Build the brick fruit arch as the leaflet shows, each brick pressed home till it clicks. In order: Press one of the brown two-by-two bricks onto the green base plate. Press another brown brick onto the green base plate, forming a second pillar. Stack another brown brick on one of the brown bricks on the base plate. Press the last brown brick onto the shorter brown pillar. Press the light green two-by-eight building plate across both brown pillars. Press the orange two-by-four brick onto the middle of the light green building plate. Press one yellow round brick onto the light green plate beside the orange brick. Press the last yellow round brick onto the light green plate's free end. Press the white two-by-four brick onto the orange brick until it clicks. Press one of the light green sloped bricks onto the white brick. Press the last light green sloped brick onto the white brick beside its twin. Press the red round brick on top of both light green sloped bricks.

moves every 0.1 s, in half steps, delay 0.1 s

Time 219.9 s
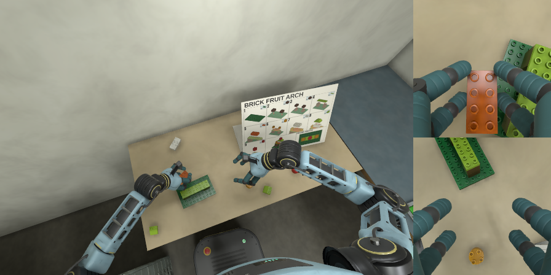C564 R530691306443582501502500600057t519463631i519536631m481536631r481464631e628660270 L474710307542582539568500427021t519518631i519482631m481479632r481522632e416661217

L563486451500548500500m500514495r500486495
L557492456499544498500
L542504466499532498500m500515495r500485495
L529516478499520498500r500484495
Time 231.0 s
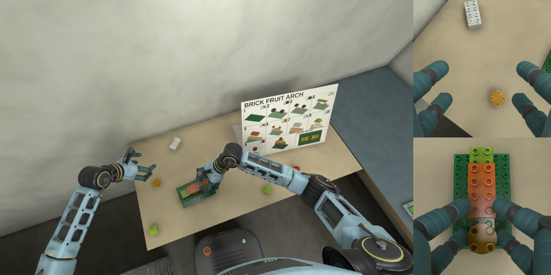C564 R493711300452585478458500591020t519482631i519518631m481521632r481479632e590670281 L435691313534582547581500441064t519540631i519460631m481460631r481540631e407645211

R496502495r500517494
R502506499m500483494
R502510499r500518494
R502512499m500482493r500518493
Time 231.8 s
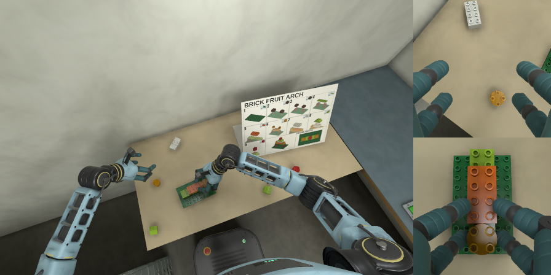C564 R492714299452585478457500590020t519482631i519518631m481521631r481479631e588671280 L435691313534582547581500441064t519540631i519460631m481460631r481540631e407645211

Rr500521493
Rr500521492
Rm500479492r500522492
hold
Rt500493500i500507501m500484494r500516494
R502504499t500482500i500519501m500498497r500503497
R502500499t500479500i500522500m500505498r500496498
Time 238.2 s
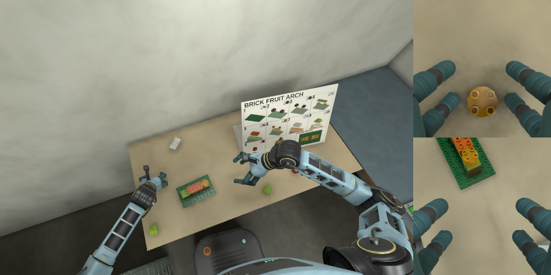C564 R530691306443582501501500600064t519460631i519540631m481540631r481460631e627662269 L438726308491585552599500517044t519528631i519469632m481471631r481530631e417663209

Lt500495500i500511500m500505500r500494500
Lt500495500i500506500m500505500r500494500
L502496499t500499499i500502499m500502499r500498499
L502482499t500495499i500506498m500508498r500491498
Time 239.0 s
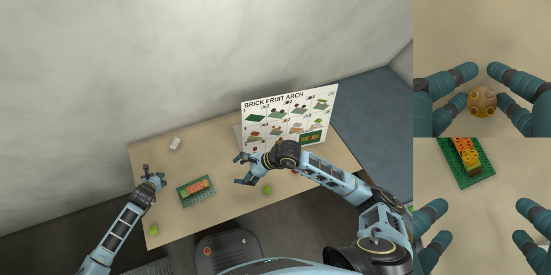C564 R530691306443582501501500600064t519460631i519540631m481540631r481460631e627662269 L439722307493585552599500514003t519510628i519492627m481479631r481521631e416661208

L534466484500538500500m500504500r500496500
L540472482500544500500m500505500
L541476480500548500500m500506500r500494500
L544480481500548500500m500507499r500493499
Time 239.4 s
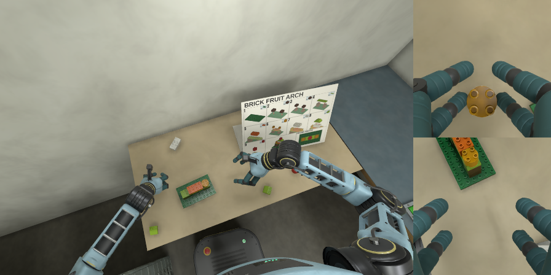C564 R530691306443582501501500600064t519460631i519540631m481540631r481460631e627662269 L445716305503585553600500494018t519517631i519483630m481478632r481522632e413657207

L544480481502548499500m500508499r500492499
L546482479502548499500m500508498r500492498
L546484479499548498500m500509498r500491498
L547484478499548498500m500510497r500490497
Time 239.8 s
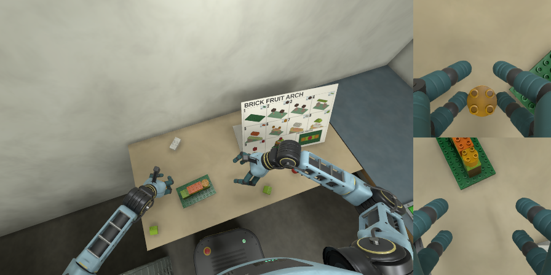C564 R530691306443582501501500600064t519460631i519540631m481540631r481460631e627662269 L452713302517585550594500467020t519518631i519482631m481478632r481522633e410652207

L547486478500548500500
L546486476500548500500m500511496r500489496
L544486478500548500500
L546486476499548498500m500512496r500488496
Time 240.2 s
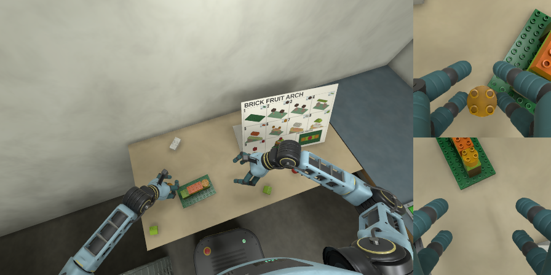C564 R530691306443582501501500600064t519460631i519540631m481540631r481460631e627662269 L460711298530585544582500443020t519518631i519482631m481479632r481522632e409650207

L546488476499548498500
L546488476500548500500m500513496r500487496
L546490476500548500500r500486495
L544490478500546500500m500514495
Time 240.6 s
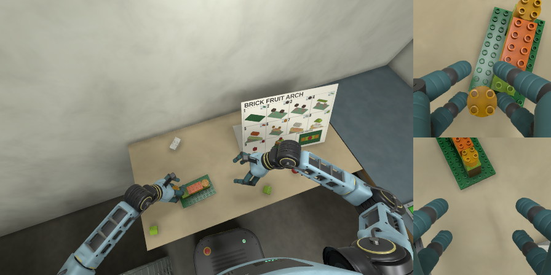C564 R530691306443582501501500600064t519460631i519540631m481540631r481460631e627662269 L469709294542585532561500421020t519518631i519482631m481479632r481521632e409650210

L541494480500542500500m500515495r500485495
L531506484500532500500r500485495
L521518487499522498500m500516494r500484494
L509518492
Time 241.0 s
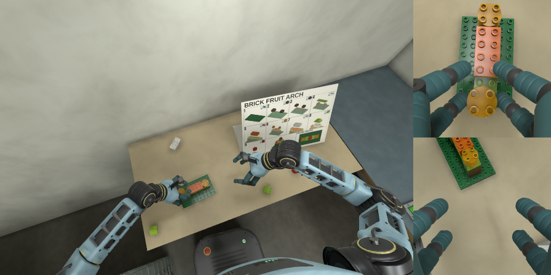C564 R530691306443582501501500600064t519460631i519540631m481540631r481460631e627662269 L474709292547585524545500411020t519518631i519482631m481479632r481521632e410652212

L505510496m500517494r500483494
hold
L502500499m500518494r500482494
hold
Lm500519493r500481493
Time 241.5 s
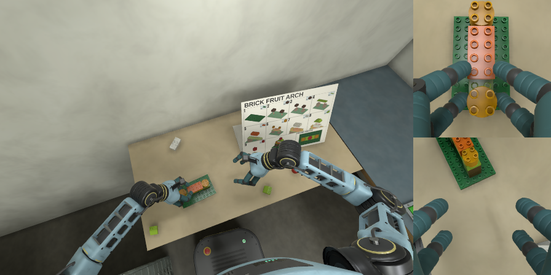C564 R530691306443582501501500600064t519460631i519540631m481540631r481460631e627662269 L475711291548585522542499409020t519518631i519482631m481479632r481521632e411653213

L503500500
L508500503m500520493r500480493
L511500506501498502500
L510502505m500521492r500479492
L506506500
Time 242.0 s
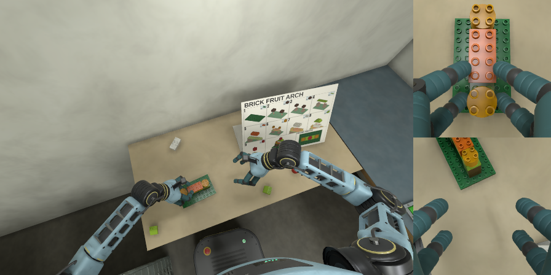C564 R530691306443582501501500600064t519460631i519540631m481540631r481460631e627662269 L476711292548585522543500409020t519518631i519482631m481479632r481521632e412654214

L503508497m500522492r500478492
L502510499
L502512499m500523491r500477491
L502514499
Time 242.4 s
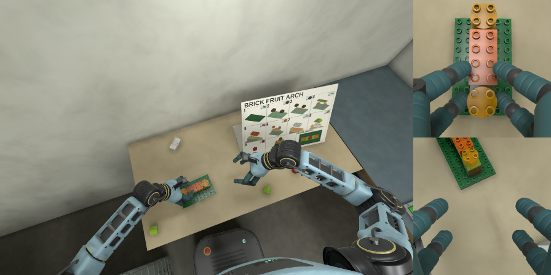C564 R530691306443582501501500600064t519460631i519540631m481540631r481460631e627662269 L476713292548585522543500410020t519518631i519482631m481479632r481521632e412655214

L504518499m500524491r500476491
L504518499
Lr500475491
L502512499499500498500m500525490
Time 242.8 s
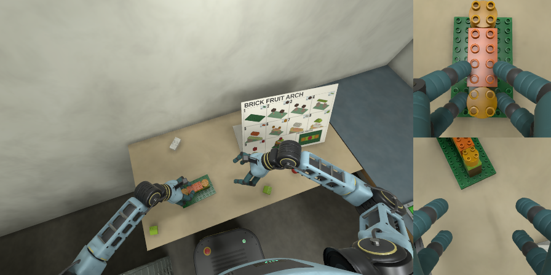C564 R530691306443582501501500600064t519460631i519540631m481540631r481460631e627662269 L477714292547585523543500410020t519518631i519482631m481479631r481521631e412655214

Lr500474490
Lm500526490
hold
Lt500507501i500493501m500520492r500480492
L502504499t500519501i500481501m500507496r500493496
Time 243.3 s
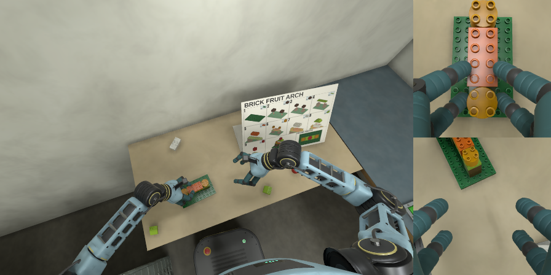C564 R530691306443582501501500600064t519460631i519540631m481540631r481460631e626662269 L477714292548585522543500410020t519518631i519482631m481480631r481521631e413656215

L502498499t500529500i500471500m500492499r500507499
L502494499m500487500r500512500
L502488499m500483501r500516501
L500470500m500480501r500519501
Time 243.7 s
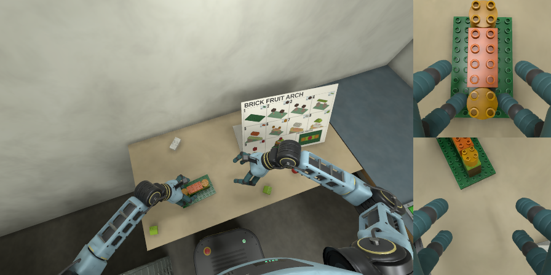C564 R530691306443582501501500600064t519460631i519540631m481540631r481460631e626662269 L477714292548585522543500409068t519543632i519459632m481475630r481525630e413656215

L500454503502498499500t500502500m500483500r500517500
L494442521502492499500m500488500r500513500
L487442546503484497500i500499500
L477460581502476496500
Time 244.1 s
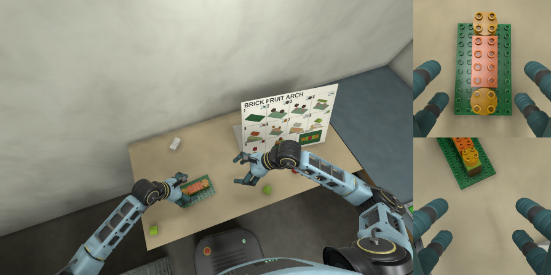C564 R530691306443582501501500600064t519460631i519540631m481540631r481460631e627662269 L476707294548585524545500411080t519548631i519453631m481454631r481546631e411653216

L471486607503468495500
L467510624505462493500
L465526631506458495500
L463532632506458495500
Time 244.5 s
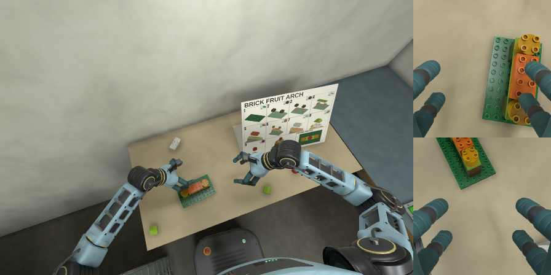C564 R530691306443582501501500600064t519460631i519540631m481540631r481460631e627662269 L472704309546583531557499418080t519548631i519452631m481453631r481548631e414656222

L463536632507458496500
L462536630507458496500e563528570
L462538630509456498500
L464538626509458498500
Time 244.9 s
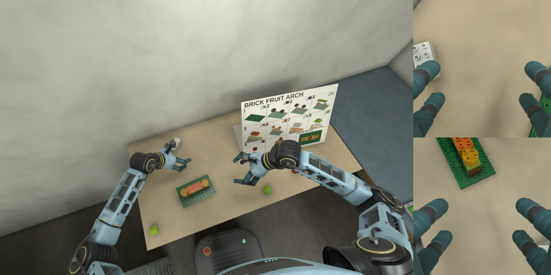C564 R530691306443582501501500600064t519460631i519540631m481540631r481460631e627662269 L466709331540581543575499433080t519548631i519452631m481452631r481548631e423660234

L466538619509460498500
L473536594507468499500
L481532564506476500500
L489522533
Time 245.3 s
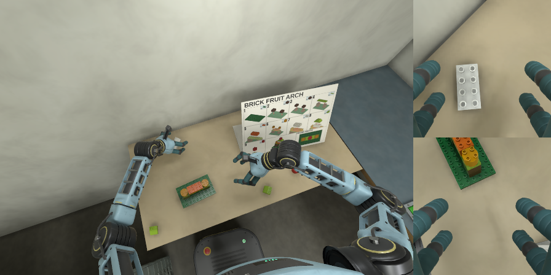C564 R530691306443582501501500600064t519460631i519540631m481540631r481460631e627662269 L460716351531578554587499451080t519548631i519452631m481452631r481548631e434662246

L495512512
hold
hold
hold
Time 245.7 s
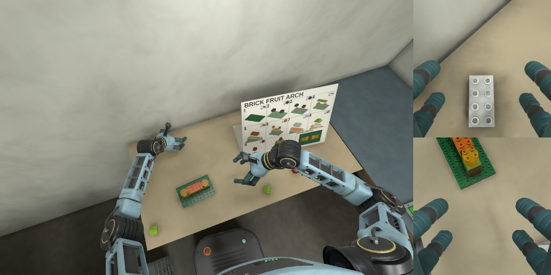C564 R530691306443582501501500600064t519460631i519540631m481540631r481460631e627662269 L458719356528577557590500456080t519548631i519452631m481452631r481548631e438661249

L500522500501498502500t500494500i500506500m500505500r500495500
L500540500500496500500t500488500i500512500m500511500r500489500
L500546500t500488500i500512500m500511500r500489500
L500536497t500488500i500512500m500511500r500489500
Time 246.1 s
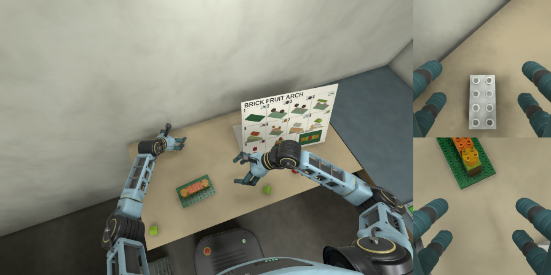C564 R530691306443582501501500600064t519460631i519540631m481540631r481460631e627662269 L458721356527577557590500457071t519543631i519456631m481456631r481545631e439662250

L500520497t500488500i500512500m500512500r500489500
Lt500488500i500512500m500512500r500488500
Lt500488500i500512500m500512500r500488500
Lt500490500i500512500m500513500r500487500
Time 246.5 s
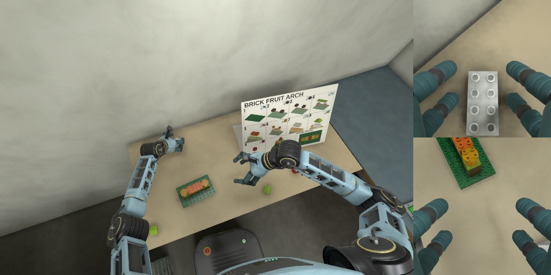C564 R530691306443582501501500600064t519460631i519540631m481540631r481460631e627662269 L458726356527577557591500458043t519528631i519470631m481469631r481532631e441662251

Lt500495500i500505500m500506500r500494500
L500496497t500496500i500505500m500506500r500494500
L500484497t500498499i500503499m500504498r500496498
L503470492t500495498i500508497m500510497r500490497
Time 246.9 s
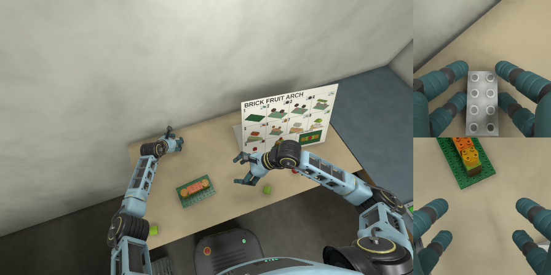C564 R530691306443582501501500600064t519460631i519540631m481540631r481460631e627662269 L458726356527577557591500458025t519520631i519479631m481478632r481523632e441662251

L511456472501506502500t500492497i500513495m500515494r500484494
L524450448500514500500m500515495
L536452422500524500500t500495498i500509497m500516495r500484495
L546452403500532500500t500499499i500503499m500514495r500486495
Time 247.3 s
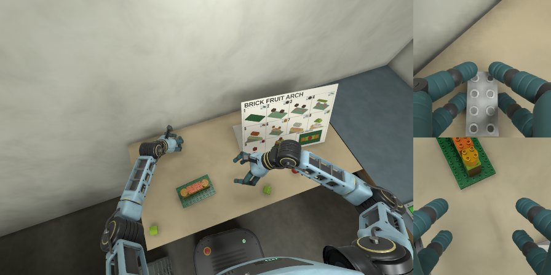C564 R530691306443582501501500600064t519460631i519540631m481540631r481460631e627662269 L460721353528577557590501456007t519512629i519490628m481479631r481522631e436663247

L551456390500536500500t500507503i500490504m500503500r500496500
L554458385499540498500m500504500r500495500e450500432
L555460384499540498500i500490504m500505500r500494500
L557460385497542500500
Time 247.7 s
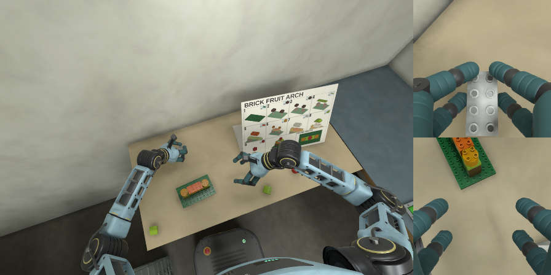C564 R530691306443582501501500600064t519460631i519540631m481540631r481460631e627662269 L467713337537577552580501440013t519516630i519487629m481478632r481522632e426663235

L557458385497542500500m500507499r500492499
L557458385499542498500m500508498
L554460385499540498500m500509498r500491498
L552466386499540498500m500510498
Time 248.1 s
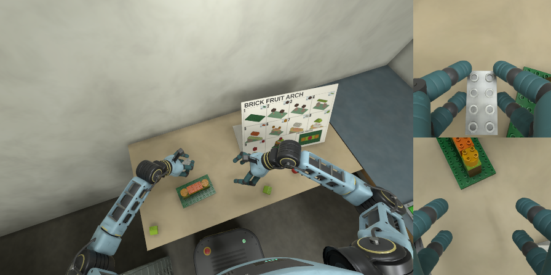C564 R530691306443582501501500600064t519460631i519540631m481540631r481460631e627662269 L477706319547578542565501424020t519518631i519482631m481478632r481522632e419661226

L547480396499536498500r500490497
L542496411499532498500m500511497
L530516440499524498500r500489496
L518528466m500512496r500488496
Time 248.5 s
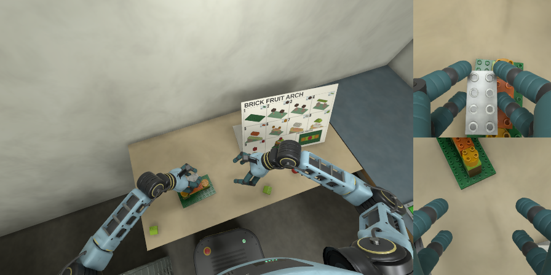C564 R530691306443582501501500600064t519460631i519540631m481540631r481460631e627662269 L485702302554578532549501413020t519518631i519482631m481478632r481521632e415658219

L508526485m500513496
L502516493500504500500r500487496
Lm500514495r500487495
Lr500486495
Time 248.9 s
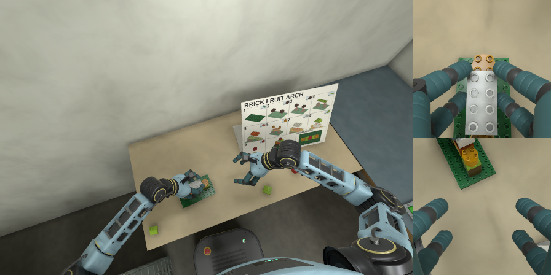C564 R530691306443582501501500600064t519460631i519540631m481540631r481460631e627662269 L487706297557578527543501410020t519518631i519482631m481478632r481521632e415659218

Lm500515494
Lm500515494r500485495
Lm500516494
L500500497r500484494
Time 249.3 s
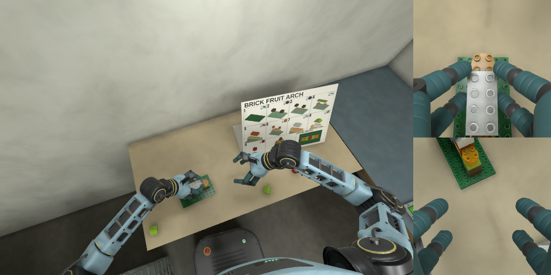C564 R530691306443582501501500600064t519460631i519540631m481540631r481460631e627662269 L487707297557578527542501409020t519518631i519482631m481479632r481521632e415658217

L499502496m500517494r500483494
L499506496
L500508497m500518494r500482494
L502512499r500482493
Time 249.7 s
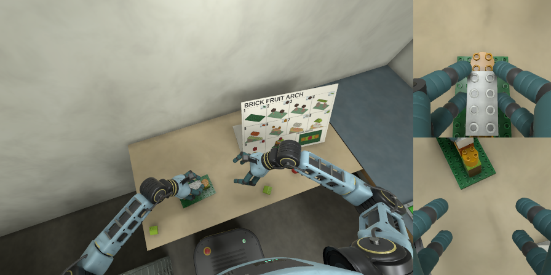C564 R530691306443582501501500600064t519460631i519540631m481540631r481460631e627662269 L487707297557578527542501409020t519518631i519482631m481479631r481521632e415658217

L502514499m500519493r500481493
L503518500
L503520500m500520493r500480493
hold
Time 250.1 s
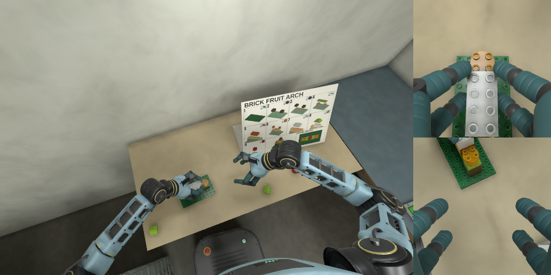C564 R530691306443582501501500600064t519460631i519540631m481540631r481460631e627662269 L487708297557577528542501409020t519518631i519482631m481479631r481521631e415659217

Lm500521493r500479493
hold
Lm500522493r500478492
hold
Lt500507500i500493500m500516494r500484494
L502504499t500519500i500481500m500503497r500497497
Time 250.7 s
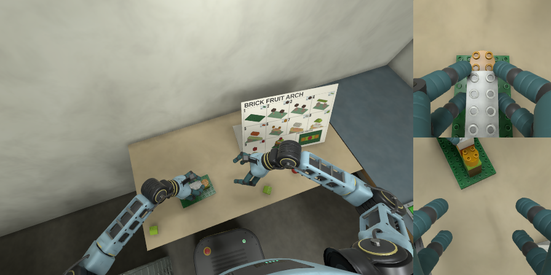C564 R530691306443582501501500600064t519460631i519540631m481540631r481460631e626662269 L487709297557578527542501409020t519518631i519482631m481479631r481521631e416659218

L502500499t500521500i500479500m500496498r500504498
L502496499i500483500m500492499r500507499
Lm500490500r500509500
L500492497500498500500m500487501r500512501
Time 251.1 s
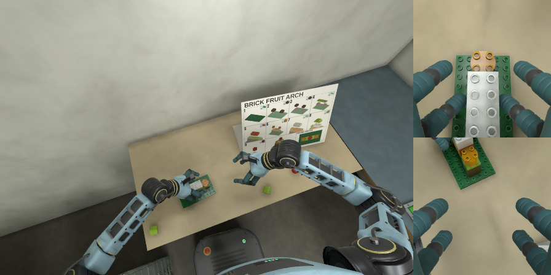C564 R530691306443582501501500600064t519460631i519540631m481540631r481460631e627662269 L487709297557578527542501409060t519539631i519463631m481475630r481526630e416659218

L500488497m500488501r500512501
L502474499m500490501r500510501
L500460503
L488458523
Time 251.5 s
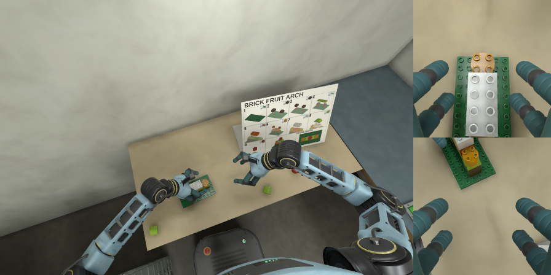C564 R530691306443582501501500600064t519460631i519540631m481540631r481460631e627662269 L487707297556578528543501410064t519540631i519460631m481462631r481538631e415659218

L477466544
L472482550
L477496544
L485506526
